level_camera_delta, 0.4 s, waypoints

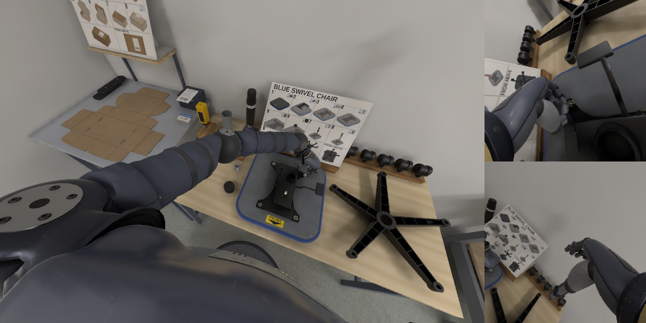R 525 195 222, 1 94 35, 2 -35 94, 94, tips 15 -8 124, 21 101 125, 4 101 125, -13 102 122, -27 99 105. L 298 674 376, -8 100 1, -99 -8 7, 0, tips 17 -39 106, 19 -51 107, 7 -44 65, -9 -41 58, -21 -40 53. Base. Head 21 57. Camera 728, 0 84 55, 100 0 0

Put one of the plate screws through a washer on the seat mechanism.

R500500500500500500501t500500500i500500500m500500500l500502499 L501482501t501497499i501502499m500499501r500499500l500500501 B500500500 E499500
